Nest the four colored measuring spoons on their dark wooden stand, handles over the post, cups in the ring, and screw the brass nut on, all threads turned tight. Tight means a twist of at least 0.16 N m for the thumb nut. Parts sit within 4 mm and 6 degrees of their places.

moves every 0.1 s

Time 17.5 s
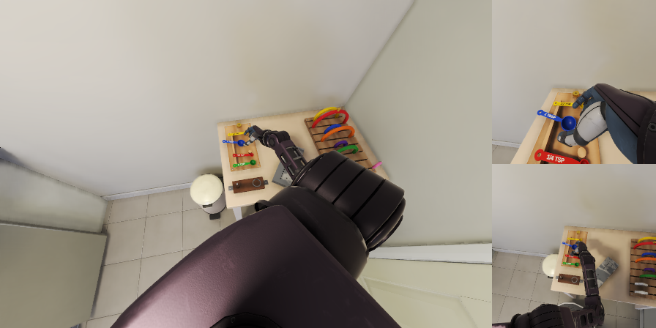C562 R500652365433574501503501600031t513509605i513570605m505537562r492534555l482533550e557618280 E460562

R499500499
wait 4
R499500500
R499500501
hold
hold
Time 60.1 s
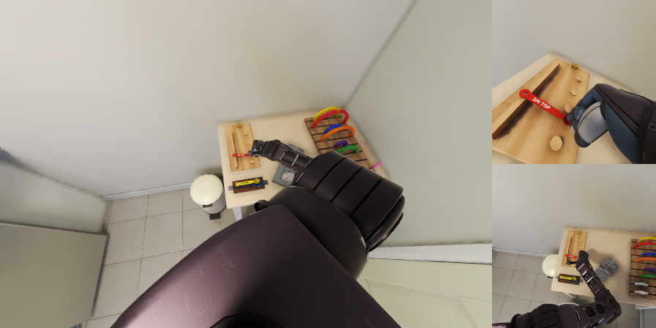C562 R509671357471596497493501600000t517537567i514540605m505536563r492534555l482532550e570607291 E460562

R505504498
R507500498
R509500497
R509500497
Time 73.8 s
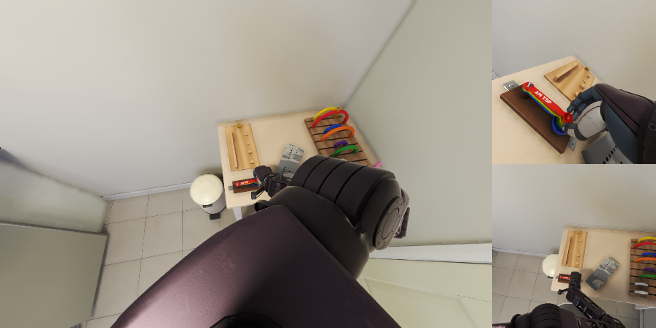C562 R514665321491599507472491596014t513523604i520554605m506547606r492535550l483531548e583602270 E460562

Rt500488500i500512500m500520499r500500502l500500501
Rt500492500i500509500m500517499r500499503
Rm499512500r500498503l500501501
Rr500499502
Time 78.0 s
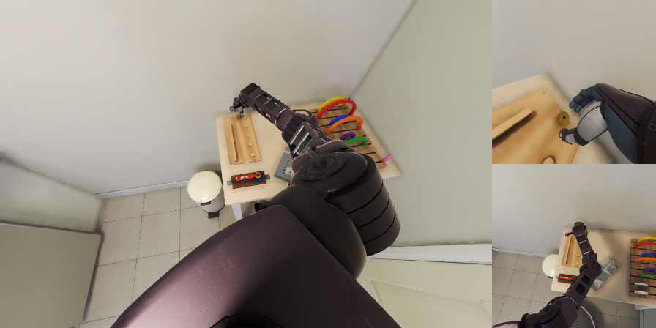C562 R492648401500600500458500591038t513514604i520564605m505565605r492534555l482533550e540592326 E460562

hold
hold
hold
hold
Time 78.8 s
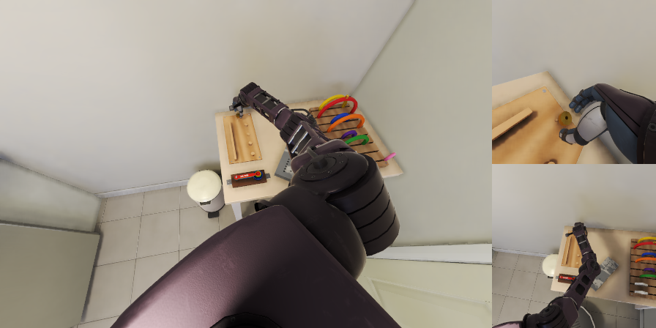C562 R491649403500600500458500591038t513514604i520564605m505565605r492534555l482533550e538592327 E460562

R497512502
R498510501
R500508500
R500504499
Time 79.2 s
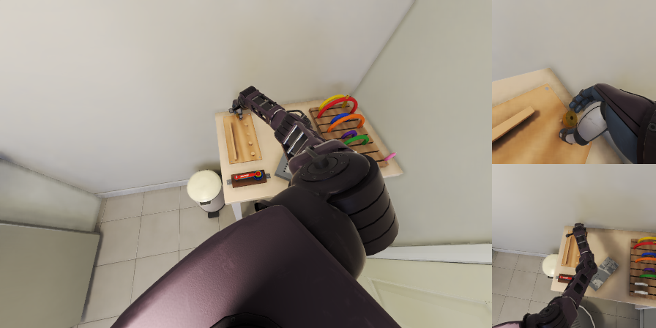C562 R491653403500600500458500591038t513514604i520564605m505565605r492534555l482533550e535592327 E460562

hold
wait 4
R500498498
hold
hold
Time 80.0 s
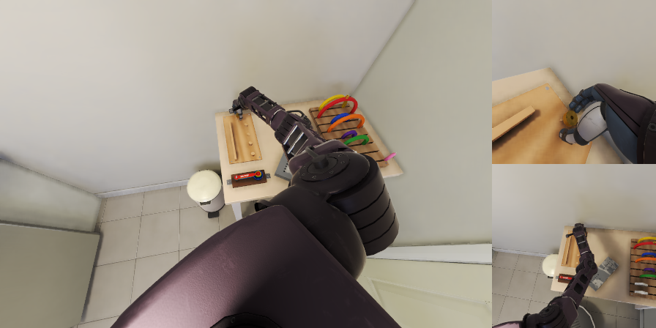C562 R491653403500600500458500591038t513514604i520564605m505565605r492534555l482533550e535593327 E460562

hold
Rt500505500i500496500m500495500
hold
Ri500496500m500495500
Rt500504500i500496500m500495500
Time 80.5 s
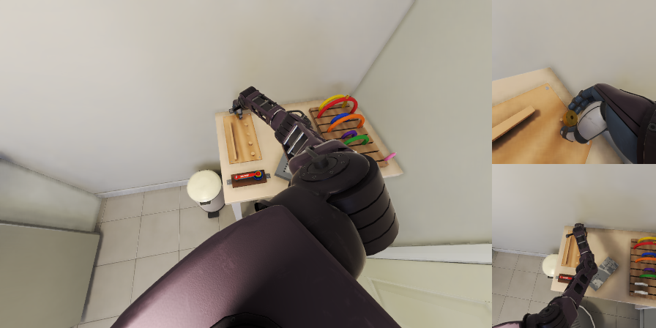C562 R491653403500600500458500591030t513518604i520561605m505560605r492534555l482533550e535593327 E460562

Ri500496500m500495500
R500499499t500503500m500495500
Rt500504500i500496500m500495500
Rm500500499
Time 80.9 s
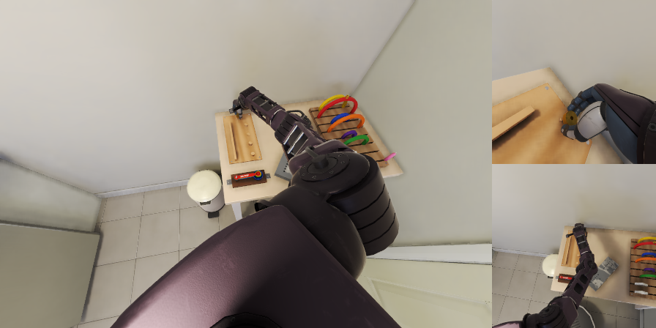C562 R491653403500600500458500591022t513521604i520556605m505555606r492534555l482533550e535593327 E460562

Rt499499500i500496500m500501499
Rt500502499i500501500m500498499
Rt500507498i500499499m500495499l500500499
Rt501510498i499498499m500494499r500500497l500500498
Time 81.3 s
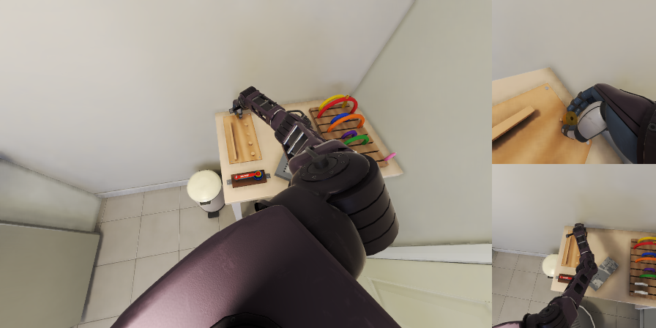C562 R491653403500600500458500591021t513522604i520556605m505555605r492534555l482533550e535593327 E460562

Rt501507499m500496499
Rm500495499l501500498
Rt500507498m500494498r500500498l501500498
Rt500508498r500500498
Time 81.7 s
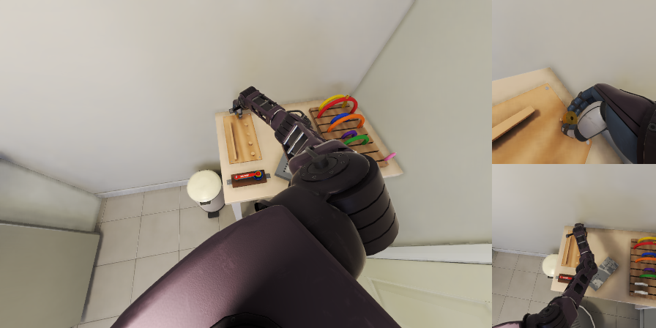C562 R491653403500600500458500591020t513522604i519555605m505555605r492534552l483533547e535593327 E460562

Rm500495498r499500498l500500498
Rr499500498l500500498
Rl501499501
hold
Rl501500502
Rl501500502
hold
Rl501499501
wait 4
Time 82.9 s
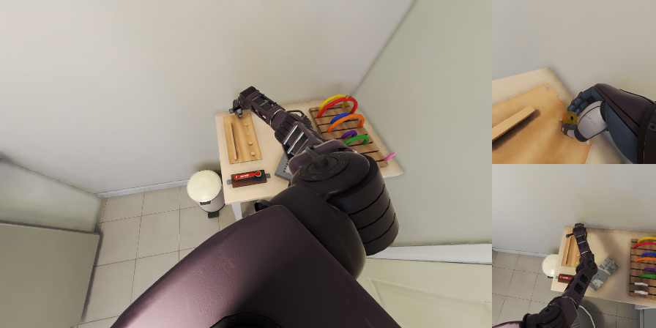C562 R491653403500600500458500591020t513522604i519555605m505555605r491534550l483531548e535593327 E460562

R500492499
R500483498
R500473493500499500500
R500468485500497500500
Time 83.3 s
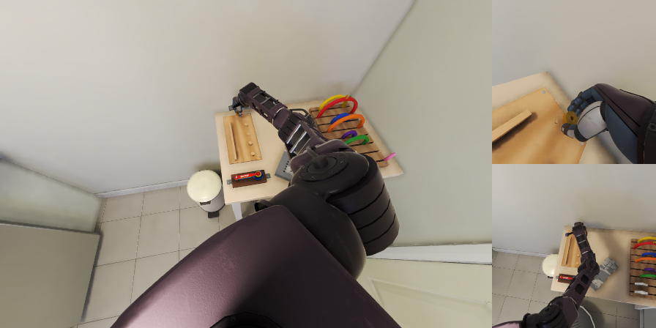C562 R491647402500600500457500590020t513522604i519555605m505555605r491534550l483531548e539592327 E460562

R500473474500491500500
R500482466500485500500
R500491464500481500500
R500496467499480500500
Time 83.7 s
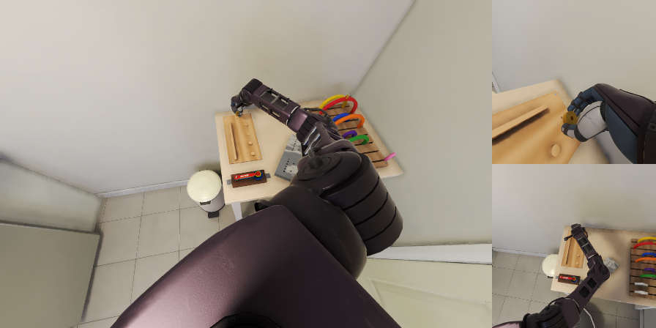C562 R491639391500600501442500582020t513522604i519555605m505555605r491534550l483531548e551590324 E460562

R499499470499480500500
R499499471500480500500
R499499471500481501500
R500498471499481500500
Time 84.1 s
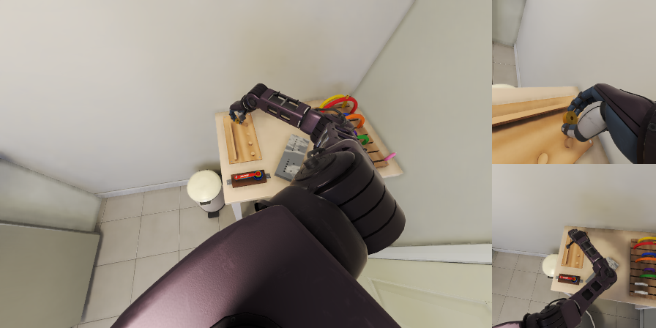C562 R491639380500600501422500563020t513522604i519555605m505555605r491534550l483531548e560588322 E460562

R500498471499480500500
R500499472500480500500
R500499472500480500500
R500499471499480500500
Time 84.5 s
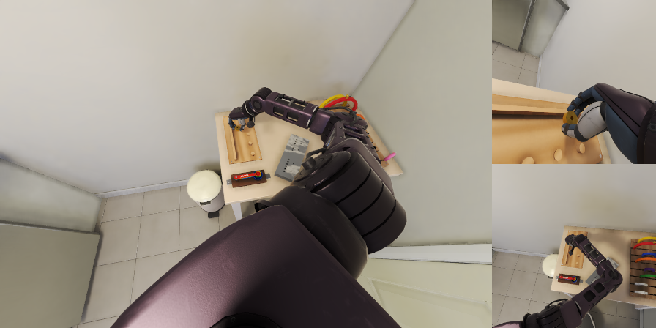C562 R491638368500600501408500539020t513522604i519555605m505555605r491534550l483531548e565585321 E460562

R500498471499481500500
R499499471500481500500
R499498472500481500500
R499499472499480500500
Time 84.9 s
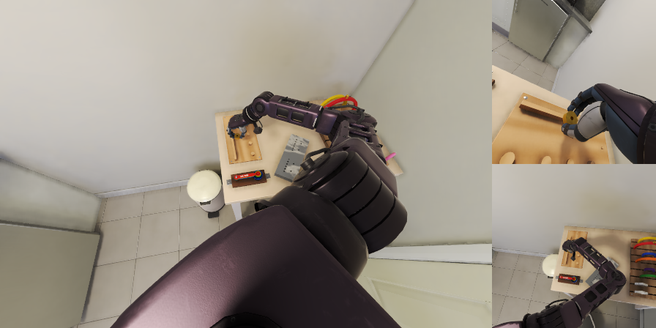C562 R491638357500600501401500513020t513522604i519555605m505555605r491534550l483531548e569582320 E460562

R500499472499480500500
R500498471500481500500
R500498471500481500500
R499499471500481500500
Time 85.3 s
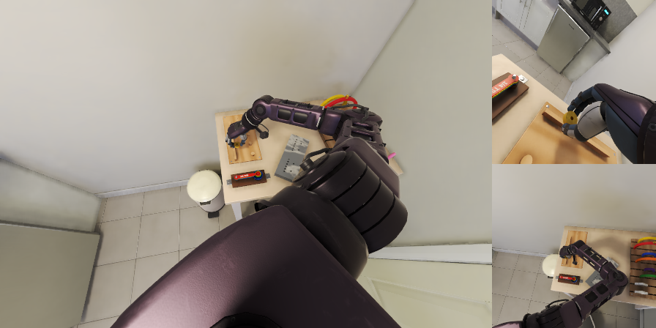C562 R491637346500600501401500486020t513522604i519555605m505555605r491534550l483531548e571581320 E460562

R499499471499480500500
R499499472500480500500
R499498472500481500500
R499498471500481500500
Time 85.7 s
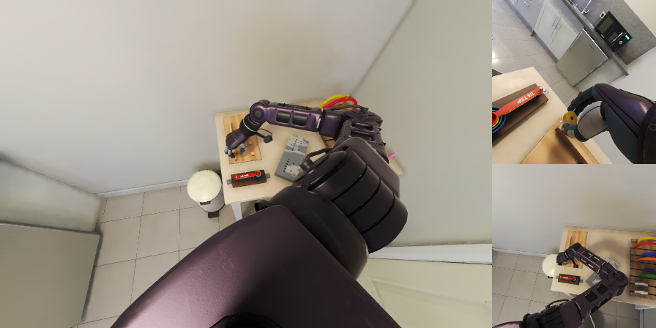C562 R491637335500600501409500459020t513522604i519555605m505555605r491534550l483531548e571581319 E460562

R500499471500480500500
R500499470500481500500
R499500469499483499500
R499502469499487499500
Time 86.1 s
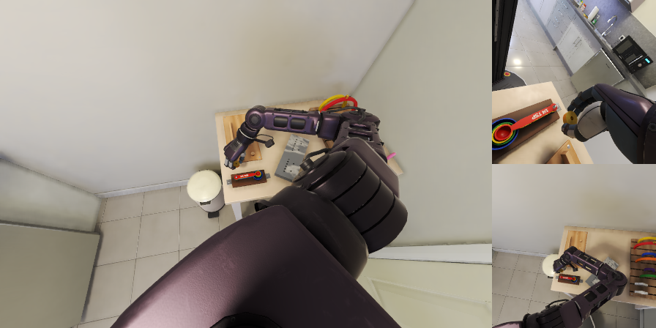C562 R492637323500600501422500437020t513522604i519555605m505555605r491534550l483531548e570582319 E460562

R499506475500491500500
R500510483500496500500
R499507492
R499503497
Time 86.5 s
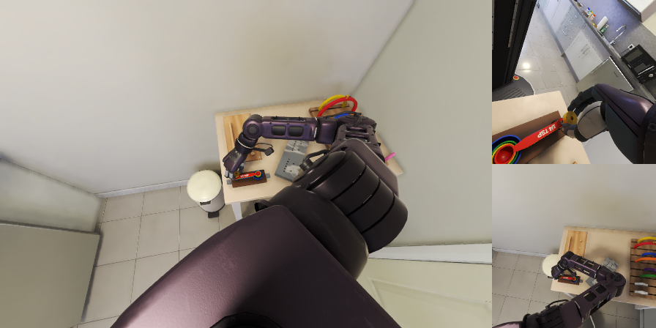C562 R492640316500600500428500431020t513522604i519555605m505555605r491534550l483531548e569584318 E460562

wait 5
R499500500
hold
hold
hold
R499503499
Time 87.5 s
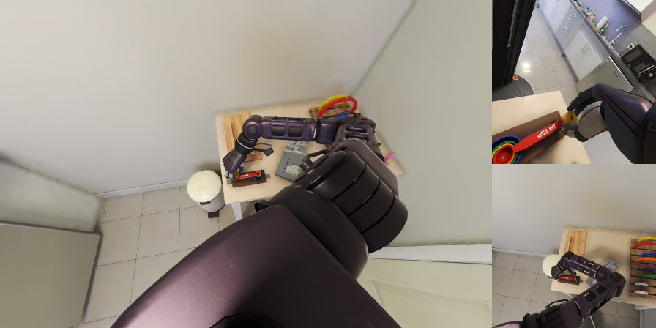C562 R492640316500600500428500431020t513522604i519555605m505555605r491534550l483531548e569585318 E460562

R499506499
R499507499
R499505499
R499504499
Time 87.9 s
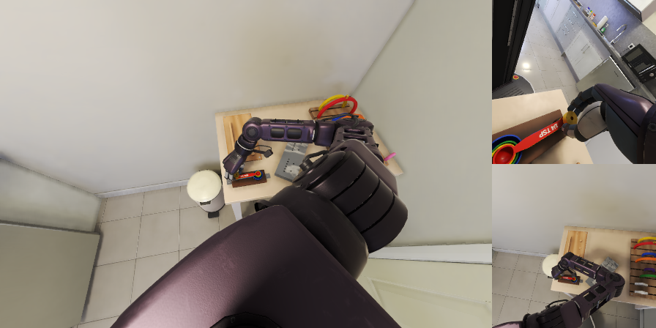C562 R491643316500600500428500431020t513522604i519555605m505555605r491534550l483531548e569586318 E460562

R499504499
R499504499
R499504499
hold
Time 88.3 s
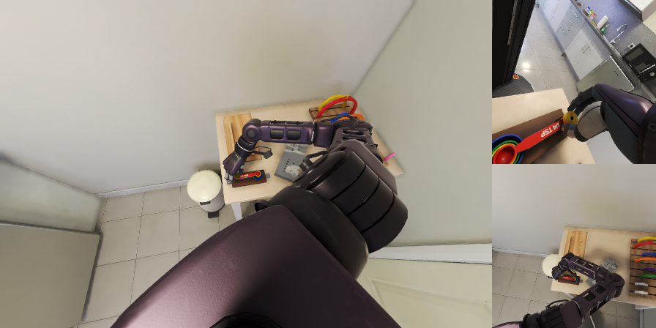C562 R491644316500600500427500431020t513522604i519555605m505554605r491534550l483531548e568587318 E460562

hold
hold
R499501500500518500500t500504500i500501501m500499500r500500505l499501502
R500502500500536500500t500508498i500498500m500497499r500501504l499501500
R500501499500547500500t500513497i500496499m500495498r500501500l500501499
